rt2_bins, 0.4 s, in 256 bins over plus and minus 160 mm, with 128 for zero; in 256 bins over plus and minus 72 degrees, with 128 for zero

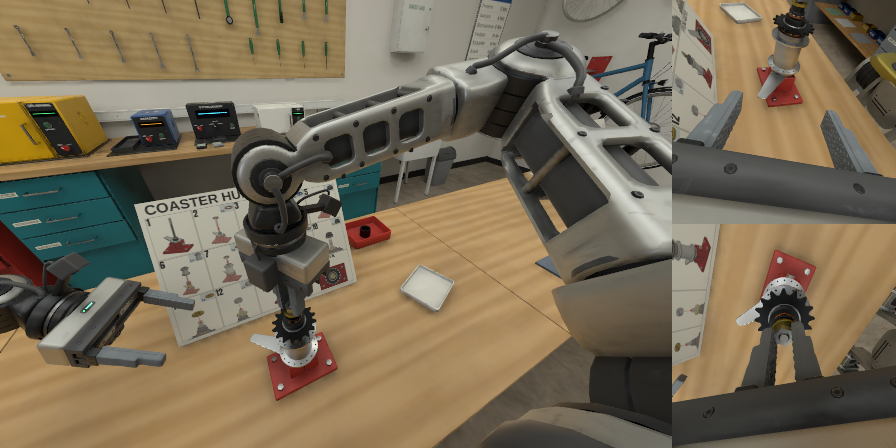R 337 -77 191, 0 0 -100, -85 -53 0, 16. L 414 98 141, -37 -85 -37, -92 40 0, 79. Base. Camera 119 -40 475, 74 -38 -56, -45 -89 0

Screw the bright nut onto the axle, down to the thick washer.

0 128 128 128 128 128 128 182 128 128 128 128 128 128 71 128 128 128
